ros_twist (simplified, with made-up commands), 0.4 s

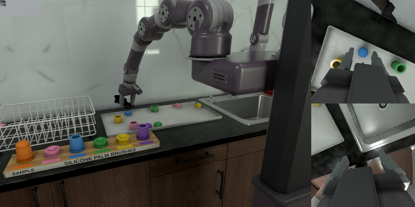R 327 -245 200, 12 -3 -99, -21 -98 0, 94. L 641 325 77, 34 9 -93, 23 -97 0, 55. Base. Camera -492 554 451, 89 -32 -31, -34 -94 -2

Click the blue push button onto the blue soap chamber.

right_twist: {linear: {x: -0.001, y: 0.000, z: 0.000}, angular: {x: 0.00, y: 0.00, z: 0.00}}
right_gripper: {position: 0.094}
left_twist: {linear: {x: 0.001, y: -0.002, z: -0.018}, angular: {x: 0.00, y: 0.00, z: 0.00}}
left_gripper: {position: 0.055}
cmd_vel: {linear: {x: 0.000, y: 0.000}, angular: {z: 0.000}}
